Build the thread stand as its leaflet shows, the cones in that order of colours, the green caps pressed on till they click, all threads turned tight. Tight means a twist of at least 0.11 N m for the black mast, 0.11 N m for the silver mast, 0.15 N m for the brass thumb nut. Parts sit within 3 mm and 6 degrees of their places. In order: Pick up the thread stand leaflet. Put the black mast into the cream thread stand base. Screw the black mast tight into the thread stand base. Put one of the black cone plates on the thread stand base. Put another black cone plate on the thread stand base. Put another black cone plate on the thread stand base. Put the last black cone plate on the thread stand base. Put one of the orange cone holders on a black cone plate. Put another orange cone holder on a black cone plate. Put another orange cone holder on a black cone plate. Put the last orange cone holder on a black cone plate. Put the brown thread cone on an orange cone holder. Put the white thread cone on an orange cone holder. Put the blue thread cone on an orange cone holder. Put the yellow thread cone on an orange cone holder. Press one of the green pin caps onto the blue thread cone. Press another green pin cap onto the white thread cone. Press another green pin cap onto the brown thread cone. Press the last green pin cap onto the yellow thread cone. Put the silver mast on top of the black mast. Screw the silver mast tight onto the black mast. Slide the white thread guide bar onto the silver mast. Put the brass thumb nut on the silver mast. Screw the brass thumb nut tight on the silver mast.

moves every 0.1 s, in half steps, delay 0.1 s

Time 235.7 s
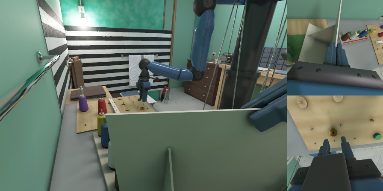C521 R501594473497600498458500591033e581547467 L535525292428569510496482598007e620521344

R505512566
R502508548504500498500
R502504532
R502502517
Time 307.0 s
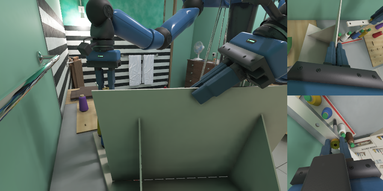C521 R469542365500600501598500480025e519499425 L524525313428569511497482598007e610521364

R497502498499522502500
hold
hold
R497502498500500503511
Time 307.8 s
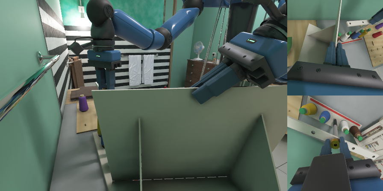C521 R469542365500600500589500454025e519499425 L524525313428568511497482598007e610521364

hold
R500498500500492500500
R502498501500454500500
R500498503500412500500
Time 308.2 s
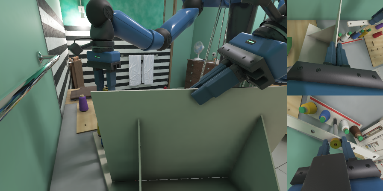C521 R469543364500600500590501457036e519499425 L524526313428569511497482598007e610521364

R500498503500394500500
R500498500500392500500
R500498500500392500500
R502498501500392500500
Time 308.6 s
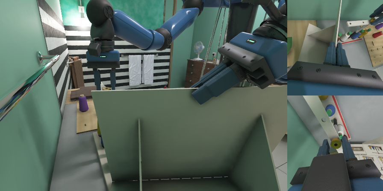C521 R469542365499600500596501530036e519499426 L524525313428569511497482598007e610521364

R502498501503392500500
R502498501503392500500
R502496501500392500500
R500498503500394500500
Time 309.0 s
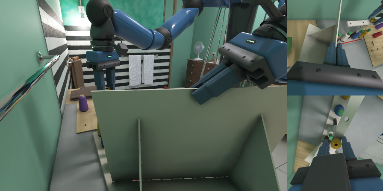C521 R469542365499600501542500591036e519499425 L524525313428569511497482598007e610521364

R499498502500394500500
R500498500501392498500
R502498501501392498500
R502498501500392500500
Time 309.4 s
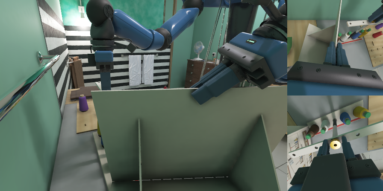C521 R469542365499600500461500592036e519499425 L524525313428569511497482598007e610521364

R502498501500392500500
R502498501502392501500
R502498501502392501500
R502498501501392498500
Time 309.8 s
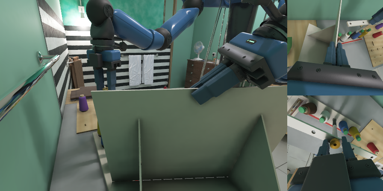C521 R469542365499600500406499533036e519499425 L524525313428569511497482598007e610521364

R500498500501392498500
R499498502500392500500
R502498501500392500500
R502498501500394500500
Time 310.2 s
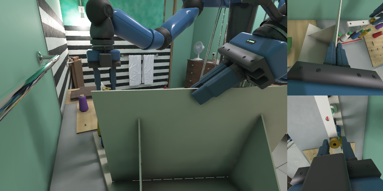C521 R469542365500600500413500451036e519499425 L524526313428569511497482598007e610521364

R502498501500392500500
R502498501502392501500
R500498500502392501500
R500498500500392500500
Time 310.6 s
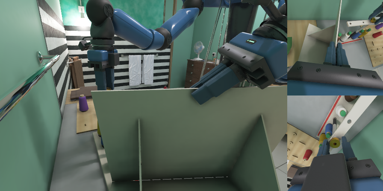C521 R469541365499600500477500403036e519499425 L524525313428569511497482598007e610521364

R500498503501392498500
R500498503501400498500
R500498500500438500500
hold
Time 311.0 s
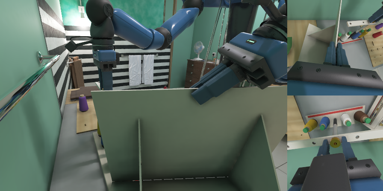C521 R469541365500600501555501416036e519499425 L524526313428569511497482598007e610521364

hold
hold
R500500503500500500464
hold
R502498501
